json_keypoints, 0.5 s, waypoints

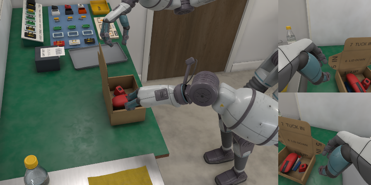R 742 -173 1012, -2 45 -89, 100 1 -1, 38, tips 22 28 153, 30 87 155, 6 87 155. L 747 223 1021, 17 -56 -81, -98 -10 -14, 31, tips 21 -33 153, 29 -83 155, 6 -84 155. Base. Camera 980 914 1731, -23 -70 -68, -96 26 6
{"right": {"points": [744.4, -227.3, 1119.3, 713.1, -173.9, 1012.5, 771.2, -173.0, 1011.7], "thumb": [21.6, 28.4, 153.4], "index": [30.0, 87.1, 155.0], "middle": [6.2, 86.7, 154.6]}, "left": {"points": [726.1, 291.2, 1118.2, 721.8, 221.0, 1017.7, 771.9, 225.9, 1025.0], "thumb": [21.5, -32.5, 153.1], "index": [29.4, -83.5, 154.6], "middle": [5.5, -84.0, 154.6]}, "base": [0.0, 0.0, 0.000]}

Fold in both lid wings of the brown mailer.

{"right": {"points": [835.9, -225.9, 1128.3, 802.0, -162.1, 1028.2, 860.1, -162.0, 1025.5], "thumb": [21.7, 27.6, 153.5], "middle": [6.3, 86.5, 154.5]}, "left": {"points": [727.1, 291.6, 1117.1, 722.7, 221.4, 1016.6, 772.7, 226.3, 1023.9], "thumb": [21.6, -33.1, 153.1], "index": [29.5, -83.9, 154.6], "middle": [5.5, -84.7, 154.7]}}
